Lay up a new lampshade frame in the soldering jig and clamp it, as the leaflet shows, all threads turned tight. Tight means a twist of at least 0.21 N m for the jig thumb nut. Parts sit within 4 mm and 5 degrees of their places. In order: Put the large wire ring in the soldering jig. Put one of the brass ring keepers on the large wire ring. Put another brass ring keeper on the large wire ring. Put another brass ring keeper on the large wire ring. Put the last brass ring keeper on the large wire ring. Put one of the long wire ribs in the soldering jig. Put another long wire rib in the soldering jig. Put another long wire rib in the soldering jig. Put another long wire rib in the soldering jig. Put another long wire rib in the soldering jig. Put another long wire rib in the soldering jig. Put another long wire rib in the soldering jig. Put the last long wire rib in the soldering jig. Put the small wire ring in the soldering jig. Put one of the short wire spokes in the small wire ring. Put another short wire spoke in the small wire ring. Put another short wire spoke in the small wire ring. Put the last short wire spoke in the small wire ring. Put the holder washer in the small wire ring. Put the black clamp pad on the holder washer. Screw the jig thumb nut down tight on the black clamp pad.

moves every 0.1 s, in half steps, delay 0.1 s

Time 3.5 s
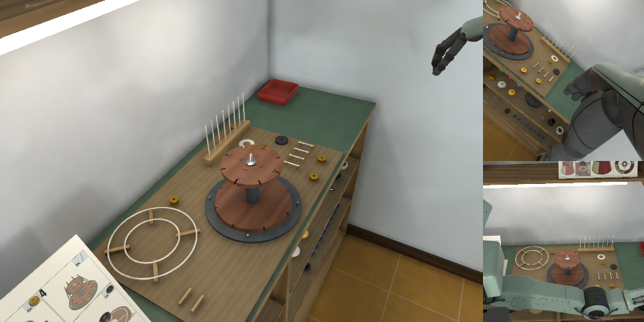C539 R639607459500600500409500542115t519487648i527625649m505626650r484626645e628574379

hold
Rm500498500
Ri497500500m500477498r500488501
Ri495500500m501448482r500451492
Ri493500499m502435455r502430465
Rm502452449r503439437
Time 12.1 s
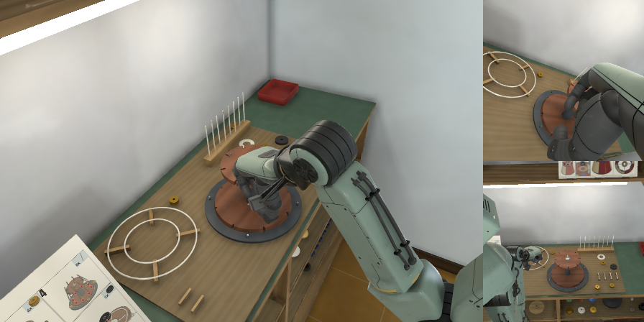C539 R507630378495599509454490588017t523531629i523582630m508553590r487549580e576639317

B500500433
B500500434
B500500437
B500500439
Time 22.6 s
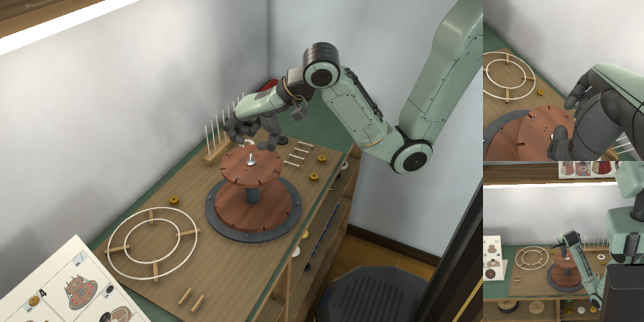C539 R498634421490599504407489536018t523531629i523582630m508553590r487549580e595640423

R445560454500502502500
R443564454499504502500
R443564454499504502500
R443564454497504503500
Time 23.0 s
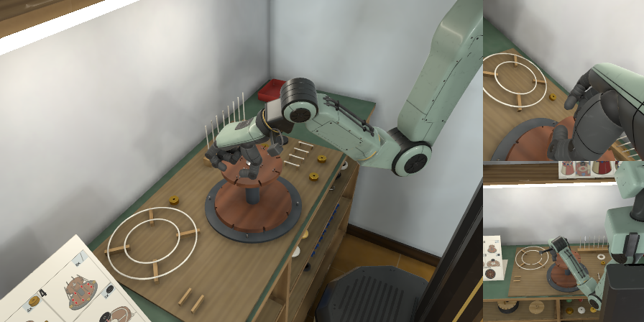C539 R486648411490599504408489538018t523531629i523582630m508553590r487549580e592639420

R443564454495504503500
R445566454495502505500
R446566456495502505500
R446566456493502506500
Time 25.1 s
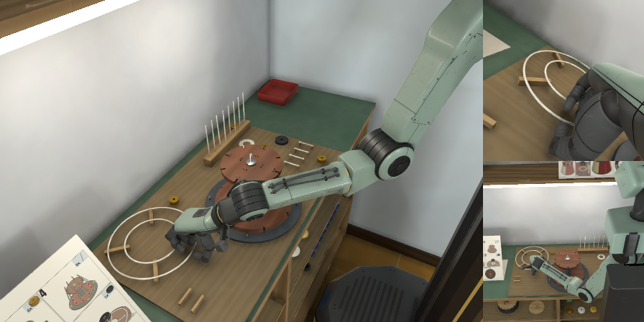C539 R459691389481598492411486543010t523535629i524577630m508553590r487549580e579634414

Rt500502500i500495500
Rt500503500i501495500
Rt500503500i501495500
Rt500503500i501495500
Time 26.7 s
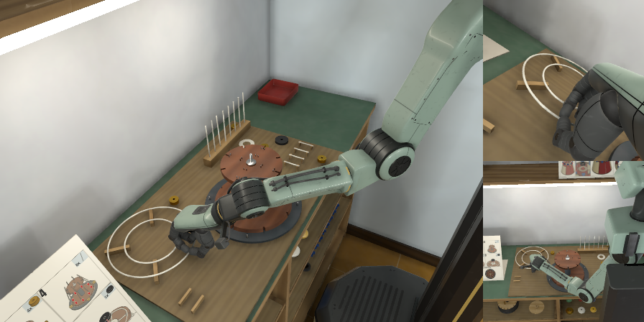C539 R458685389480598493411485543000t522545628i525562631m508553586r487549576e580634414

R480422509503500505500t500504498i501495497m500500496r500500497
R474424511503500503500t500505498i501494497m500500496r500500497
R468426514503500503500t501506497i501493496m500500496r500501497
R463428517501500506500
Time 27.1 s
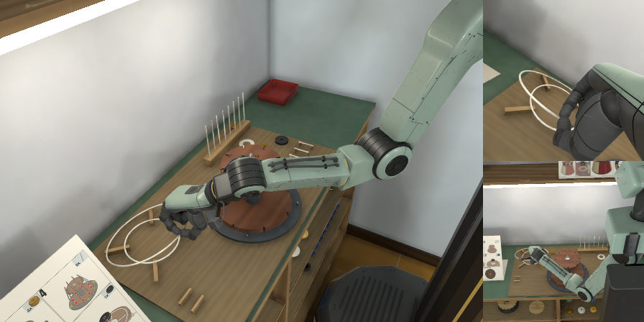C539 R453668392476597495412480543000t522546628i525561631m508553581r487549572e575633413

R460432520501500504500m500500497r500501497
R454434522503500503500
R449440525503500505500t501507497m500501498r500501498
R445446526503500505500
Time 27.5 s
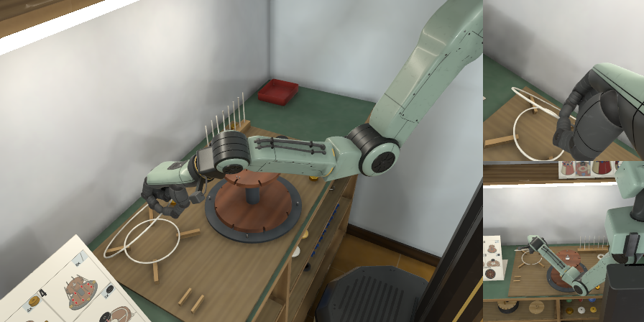C539 R444653396473596496412477542000t522546628i525560630m508553577r487550569e566628413

R441450529m500501499r499502499
R439454529501500504500
R436460532501500506500
R434466533501500506500
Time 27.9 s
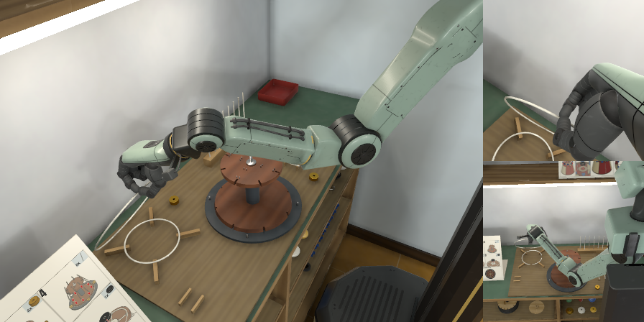C539 R430642403470595498413474542000t522546629i525560630m508554576r486552568e554621414

R432472533503500505500
R434476533503500505500
R443474529501500506500
R456464521
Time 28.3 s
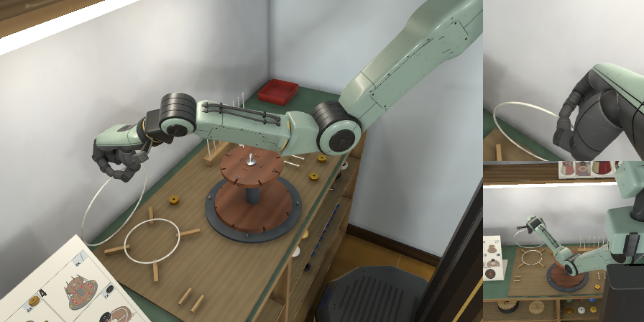C539 R416636410468595500414471541000t523546629i526560630m508554576r486552568e543612415

R481450513501494504500
R509440504501486504500
R534448498500478502500
R549462498500468500500
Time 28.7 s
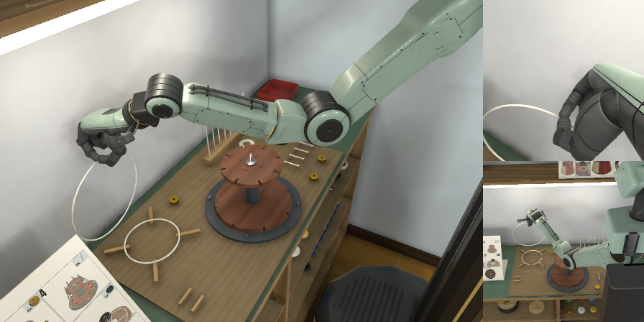C539 R413626412465594498412468535000t523547628i526560630m508554576r486552568e543611418

R564476499500464500500
R574484498498464500500
R581494496498464499500
R585502493500466498500
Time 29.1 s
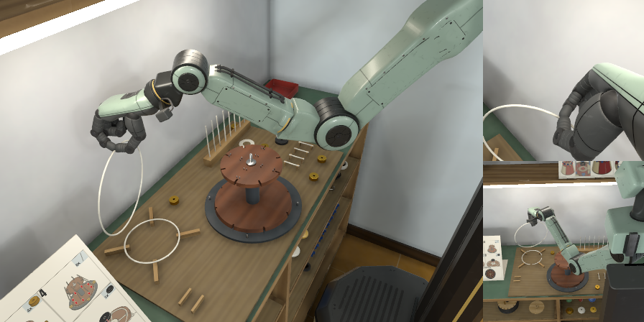C539 R428620411466594489406467511000t523547628i526560630m508554576r486552568e552620424

R587510495500466498500
R585516495498466499500
R583522496497466497500
R580526499499466496500
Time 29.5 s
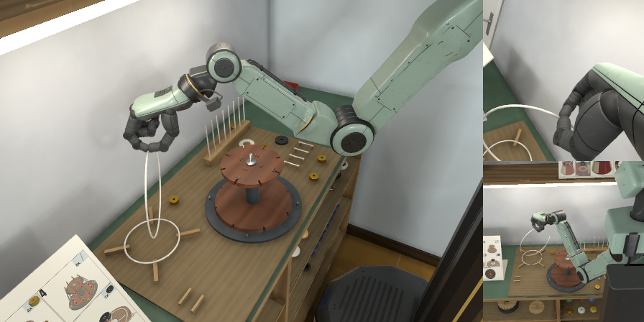C539 R446623409470593481406467487000t523547629i526560630m508554576r486552568e564628428

R573522504500464498500
R565518513500464498500
R555510521499468496500
R546504526499472496500
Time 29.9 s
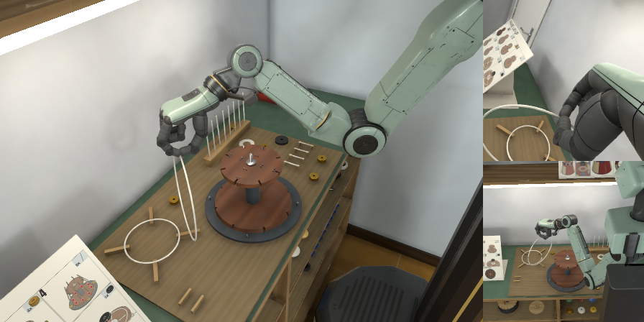C539 R462627411476594475413468464000t523547629i526560630m508554576r486552568e571631433

R536502522500478498500
R527502516498484499500
R515502509500490498500
hold
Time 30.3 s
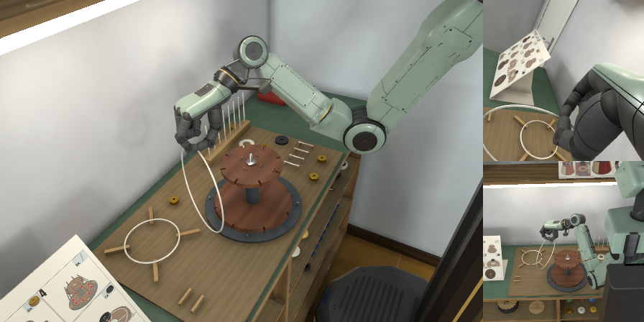C539 R469627415480594471419468452000t523547629i526560630m508554576r486552568e572632436

hold
R522500515500500498500
R545500532500502498500
R555500540500502498500
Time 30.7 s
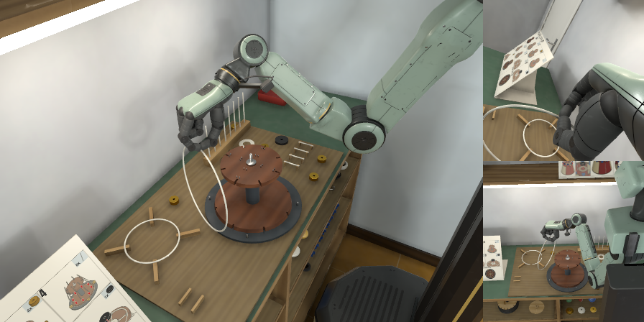C539 R472627417481594472419469451000t522547629i526560630m508554576r486552568e575633437

R557500537500502498500i501496497r500500499
R557502537
R554504536
R556504535501500498500
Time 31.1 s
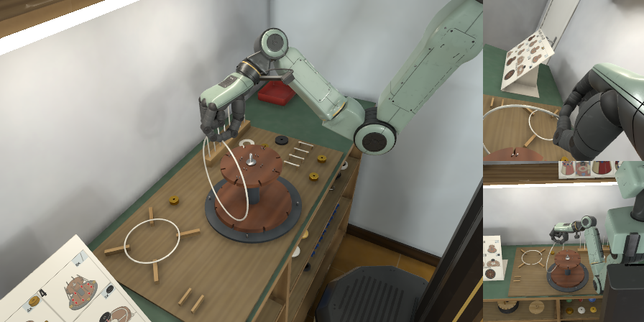C539 R485627426481594472418469452000t523547628i526560630m508554576r486552567e583636438

R559504537
R559506537
R558508535
R561512536500498498500
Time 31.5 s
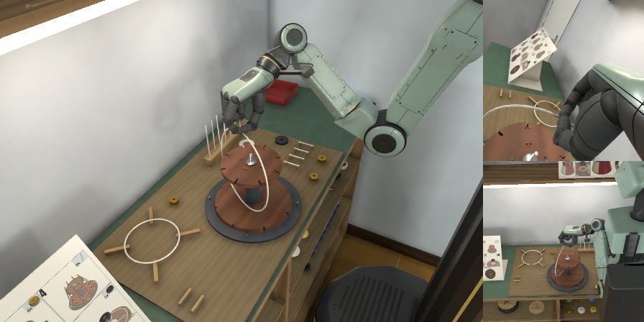C539 R497629434481594472418469452000t523547628i526560630m508554576r486552567e592638438

R561514536
R561518536500498500500
R558522535
R556528534500496500500
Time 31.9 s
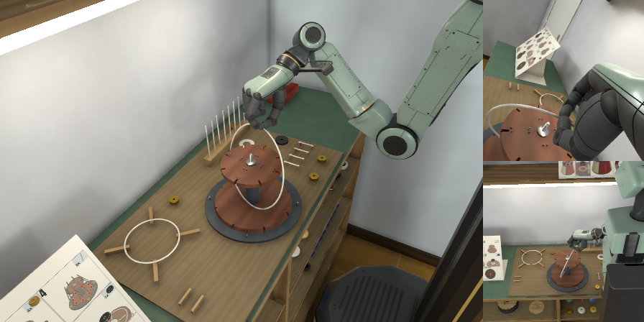C539 R510632442481594471418469452000t522547628i526560630m508554576r486552567e601640437

R553532532
R551536531500498500500
R547538530500498502500
R544542526
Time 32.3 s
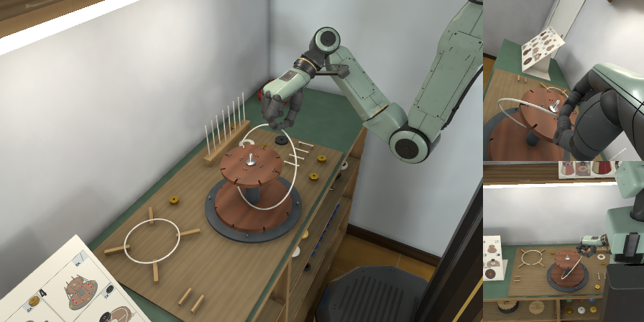C539 R522639449480593471420467450000t522547628i526560630m508554576r486552567e608641433

R538544521500500502500
R529546518499500502500t501507496i501495498
R522548513497498505500t501506497i500497499r500500501
R512548507497498505500
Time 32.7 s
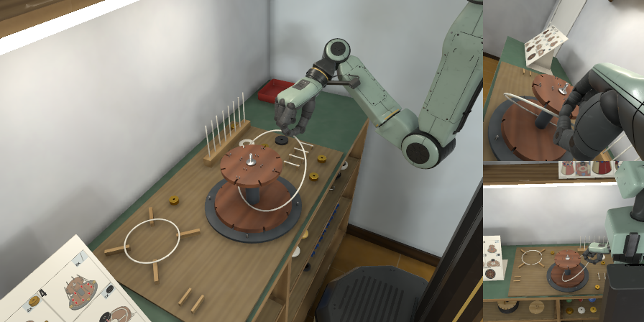C539 R529649453477593470421464450000t522547628i526560630m508554576r486552567e614641428

R505548503499500504500t500504498m500500501r500499502
R500548500499500504500m500499503r501499503
R497548497499500504500
R493548496499500504500i500498499m500499504r500499503
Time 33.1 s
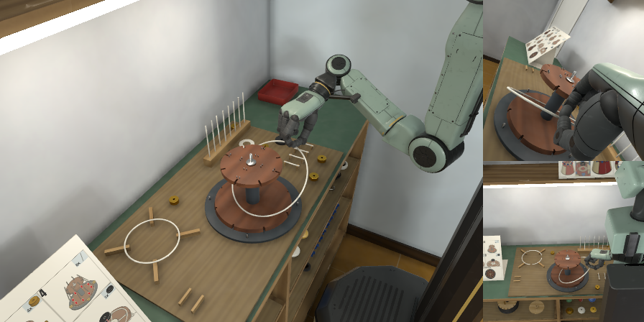C539 R530660453474591468423460451000t522547629i526560630m508553578r486551570e616641424

R492550494499500504500
R490550492499500504500
R486548493499500504500
R484544492499500504500
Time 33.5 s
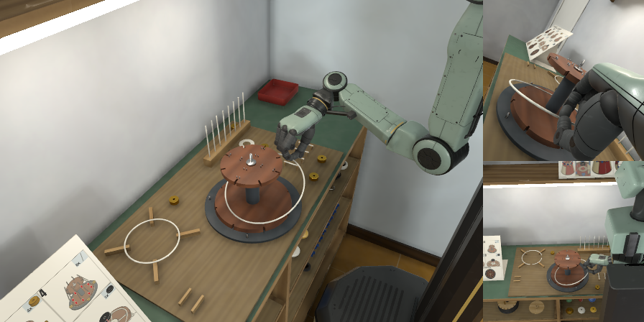C539 R528671452471589466424457451000t522547629i526560630m508552581r486550572e617641423

R485536491
R492522494
hold
hold
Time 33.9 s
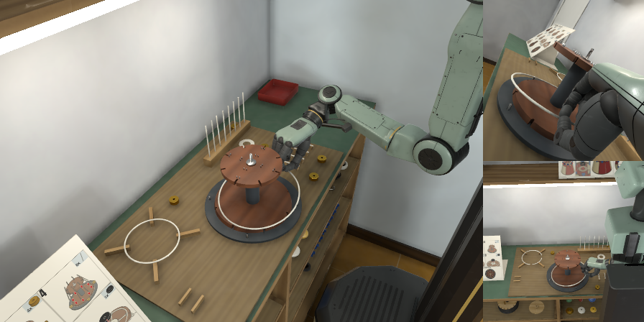C539 R525677450470589466425455451000t522547629i526560630m508553581r486550572e617641423

hold
R489498513500492502500
R477500524499484502500
R472508521498484500500
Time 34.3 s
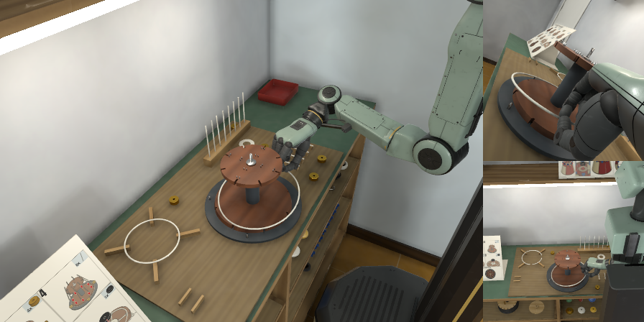C539 R524677452470589465428455448000t522547629i525560630m508553581r486550572e613641428

R476516510498488499500
R484520500
R492520492t502504497
R496520493502500500500
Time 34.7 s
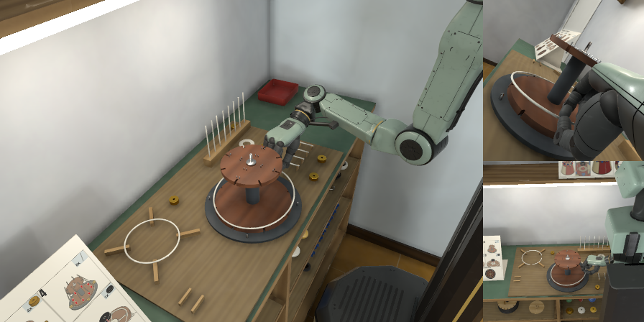C539 R519681454473588461431454444000t522547629i525560630m508553581r486550572e609641433

R498518499
R499516502502500500500
R500516502
R502514501501500498500
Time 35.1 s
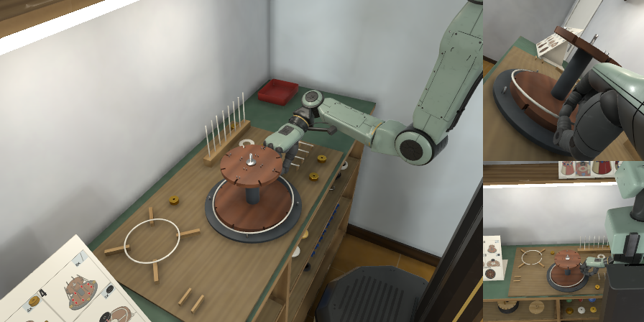C539 R519685453474589462431455443000t522547629i526560630m508553581r486550572e609641433

R502514501503500497500
R502514501
R502512501501500498500
hold
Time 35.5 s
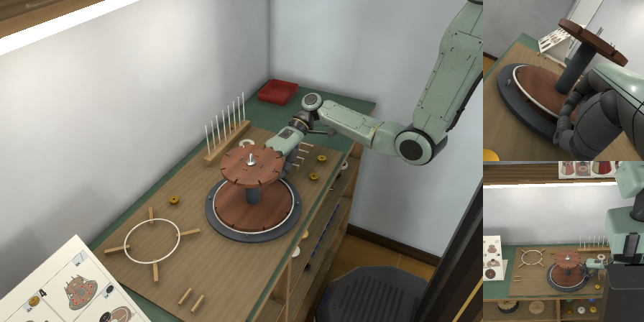C539 R519688454475590463431457442000t522547629i526560630m508553581r486550572e609641433

R500502500
hold
hold
Rt501503499i500499500
Rt500499500i500499500
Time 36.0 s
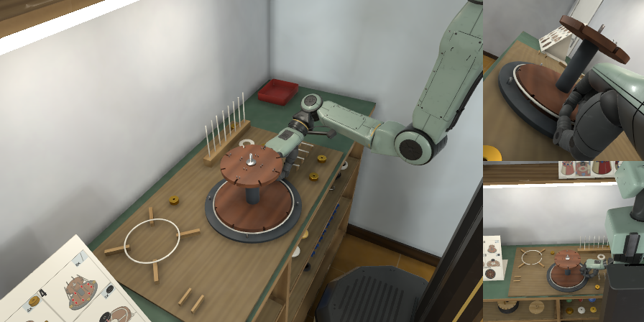C539 R519689454476590464430458442000t522547629i526560630m508553581r486550572e609641433

Ri500501500
hold
R500500500t500499500i500502500
Rt500498500
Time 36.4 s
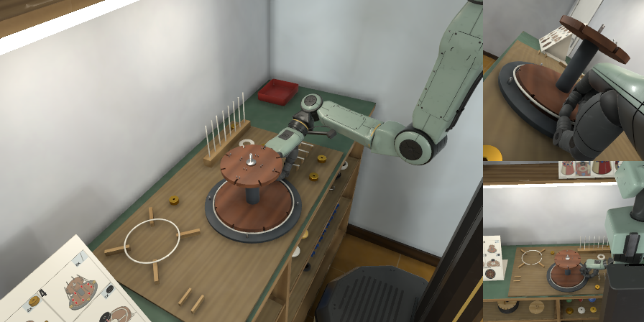C539 R519689454476590464430458442000t522546629i526561630m508553581r486550572e609641433

Rt500494500i499506501
Rt500491500i498513500m500500503r500499504
Rt500489500i497518500r500499506
Ri498516499r500499506
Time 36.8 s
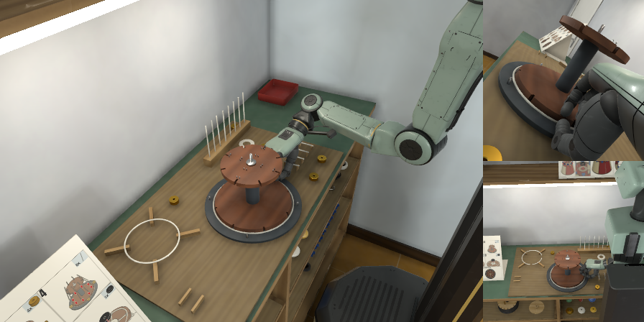C539 R519689454476590464430458442007t522537628i524573630m508553583r486549575e609641433

Rt500497500i499505500m500500506
Ri500498501r500500502
Rt500499501
Ri500498500
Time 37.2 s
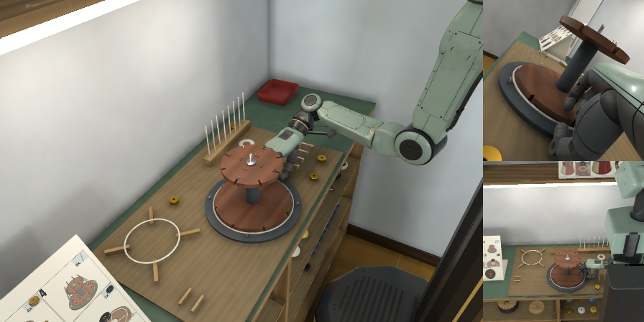C539 R519689454476590464430458442011t522534628i523578631m508552589r486549579e609641433

hold
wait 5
R503494503
R508478508t500498501
R506466523501498498500t501500500
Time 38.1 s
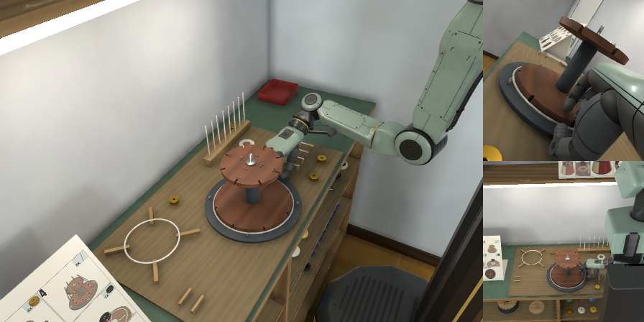C539 R520687455476590464430458442012t522533629i523577630m508552589r486549579e609641433

R498462544507494494500t500502500
R482468554512492489500
R462476555515490486500
R456484548515490486500
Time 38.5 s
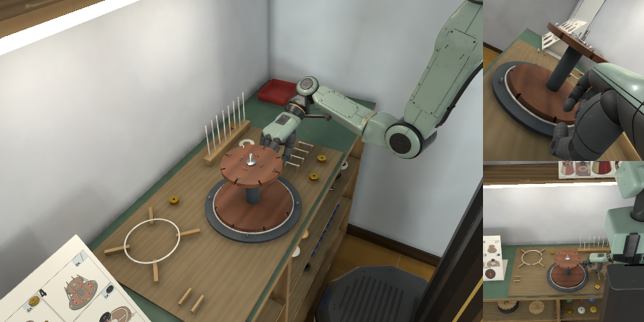C539 R517680465484594470431468435011t522535629i523577630m508552589r486549579e601639442

R463490534514492490500
R476494520511496493500
R490496509
hold
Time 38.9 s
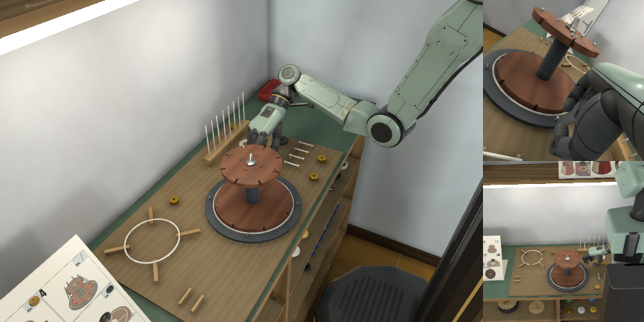C539 R512679471491597476432476431010t522535629i523577630m508552589r486549579e594637448

R500500500500500502500
hold
hold
Rt500499501i499501503
Rt501492509i498511512
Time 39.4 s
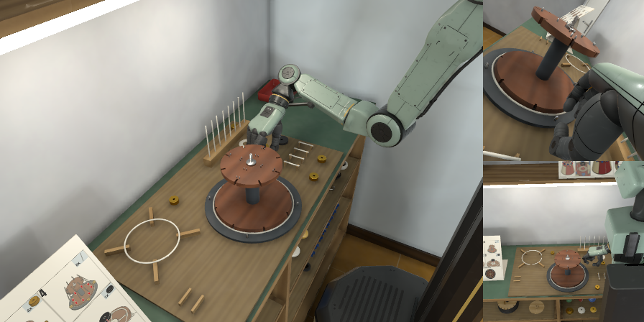C539 R512679471490597477432476431011t522535629i523578631m508552589r486549579e594637448

Rt500478518i496528519
Rt501462518i497540515
Rt499464510i499534505
Rt498474501i501516499
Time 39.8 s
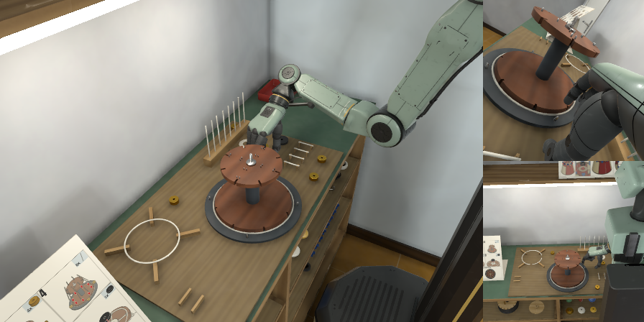C539 R512679471490597477432476431067t523500650i519619650m508552589r486549579e594637448

Rt497488498i501506498
Rt498494499
hold
hold
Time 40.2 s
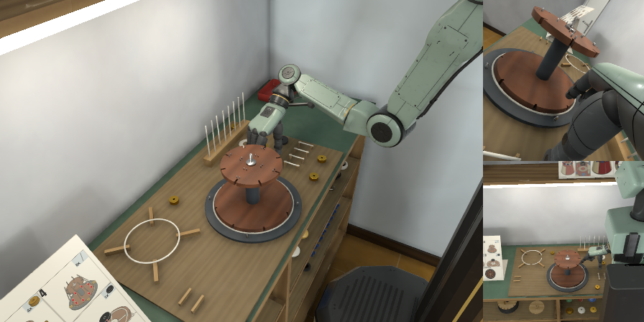C539 R512679471490597477432476431081t520487647i520620650m508552589r486549579e594637448

hold
R490484519504498501500t500504501i500498500
R477466541508496500500t499508501i499494500
R468452555509498502500t499511501i499492500
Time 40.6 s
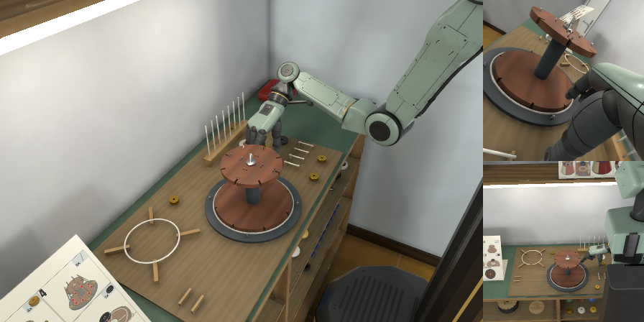C539 R509675475490597479433478429075t520490648i520615651m508552589r486549579e591636451

R467448558511500501500t500511501i500495499
R467444560513500501500
R465442558512502499500t500505499i500496499
R465444558510502500500t500503498i500493499
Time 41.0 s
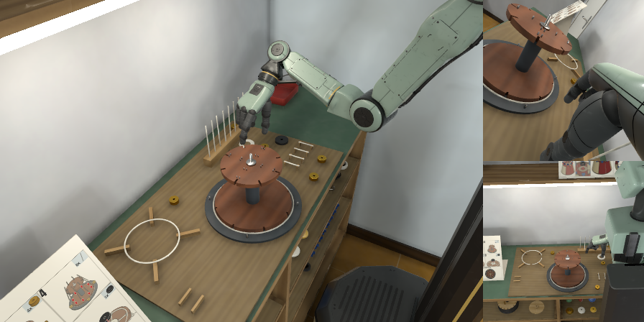C539 R502663488489599487433483428060t520502650i520609650m508552589r486549579e582630460

R465446560510502500500t500506499i500491499
R464446564512502497500t500509500i500490500
R464448564513502493500t500510500i500490500
R467452566512498491500t500511500i500495500
